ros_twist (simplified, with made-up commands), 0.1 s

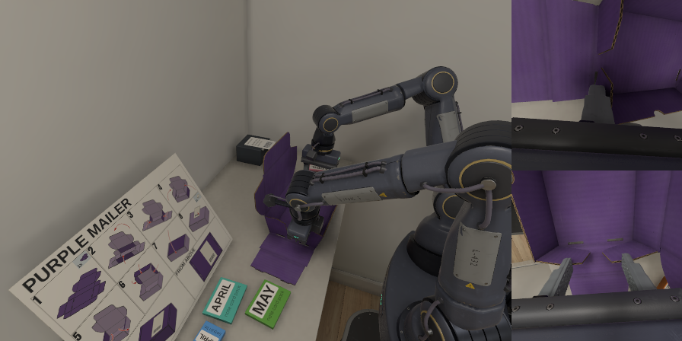R 453 -142 79, 1 0 -100, 100 2 1, 67. L 411 87 54, 4 -35 -94, 0 -94 35, 0. Base. Camera 261 641 628, 40 -74 -54, -88 -48 0

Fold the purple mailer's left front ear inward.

right_twist: {linear: {x: 0.000, y: 0.000, z: 0.000}, angular: {x: 0.00, y: 0.00, z: 0.00}}
right_gripper: {position: 0.069}
left_twist: {linear: {x: -0.039, y: -0.124, z: -0.012}, angular: {x: 0.13, y: 0.11, z: -0.01}}
left_gripper: {position: 0.000}
cmd_vel: {linear: {x: 0.000, y: 0.000}, angular: {z: 0.00}}
